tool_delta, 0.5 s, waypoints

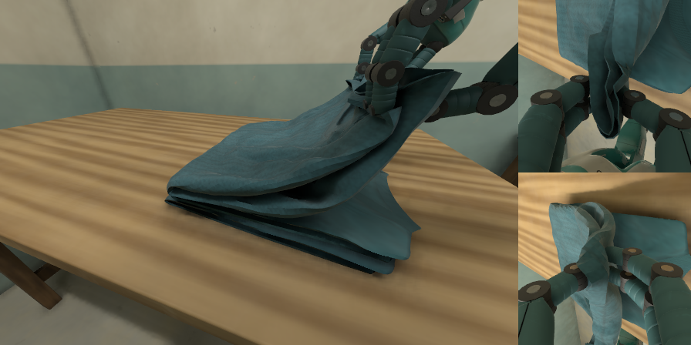R 192 20 355, -58 80 17, 77 60 -20, 3, tips 0 -15 145, 12 6 146, -12 5 147. L 108 20 155, -59 78 19, 76 62 -18, 2, tips 0 14 145, 12 -5 147, -12 -5 147. Base. Head -5 30. Camera 189, 0 50 87, 100 0 0

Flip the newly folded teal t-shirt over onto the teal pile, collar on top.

R497533520505500500497t500515493i500490495m500487494 L498532518505501500498t500485493i500513493m500512494 B500500500
